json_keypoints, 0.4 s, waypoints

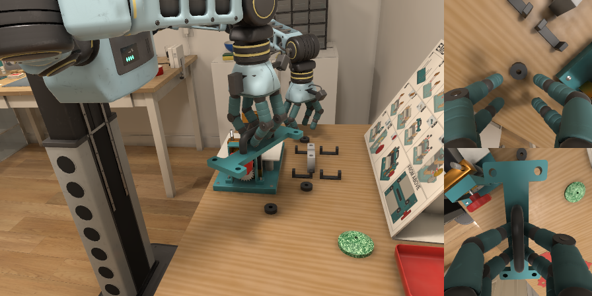R 449 -220 995, 1 -1 -100, 85 -52 1, 0, tips 18 -8 130, 19 8 130, -19 9 130, -19 -7 130. L 512 149 845, -1 0 -100, -76 -65 1, 38, tips 18 27 131, 19 -27 131, -19 -27 131, -19 27 131. Base. Camera 546 -757 1257, -26 85 -46, 96 24 -10
{"right": {"points": [447.5, -218.9, 1114.8, 439.9, -214.5, 994.7, 457.4, -225.2, 994.9], "thumb": [18.2, -8.4, 129.9], "index": [18.6, 8.2, 129.7], "middle": [-18.6, 8.8, 130.0], "ring": [-18.6, -6.9, 130.2]}, "left": {"points": [512.4, 149.5, 965.5, 489.5, 130.3, 845.7, 533.7, 167.6, 845.2], "thumb": [18.4, 27.1, 131.0], "index": [18.6, -27.0, 130.6], "middle": [-18.6, -27.2, 130.8], "ring": [-18.6, 27.3, 130.7]}, "base": [0.0, 0.0, 0.000]}

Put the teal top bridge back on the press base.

{"right": {"points": [417.5, -100.7, 1129.5, 408.1, -98.1, 1009.5, 427.5, -102.9, 1009.5], "thumb": [18.2, -4.5, 128.7], "index": [18.6, 1.7, 127.5], "middle": [-18.6, 1.8, 127.5], "ring": [-18.6, 0.0, 127.7]}, "left": {"points": [512.3, 150.0, 965.4, 489.3, 130.6, 845.6, 533.7, 168.0, 845.2], "thumb": [18.4, 27.3, 131.0], "index": [18.6, -27.1, 130.5], "ring": [-18.6, 27.5, 130.6]}, "base": [0.1, 0.1, 0.000]}
